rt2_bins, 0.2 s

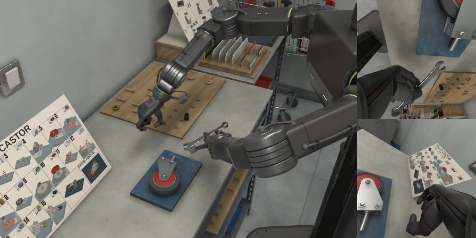R 625 -82 141, 0 0 -100, 90 43 0, 15, tips 14 20 91, 14 59 91, 5 36 62, -9 34 56, -18 33 50. L 438 -74 115, 24 -97 -3, 34 5 94, 1, tips 13 -37 103, 19 -51 105, 5 -50 105, -8 -36 47, -18 -35 43. Base. Camera 580 904 938, -4 -79 -61, -100 5 0

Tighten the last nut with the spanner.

0 128 128 128 128 128 128 207 128 128 128 128 128 128 128 128 128 128 128 128 128 128 128 125 120 130 125 166 144 254 128 128 128 128 128 128 128 128 128 128 128 128 128 128 128 128 128 128
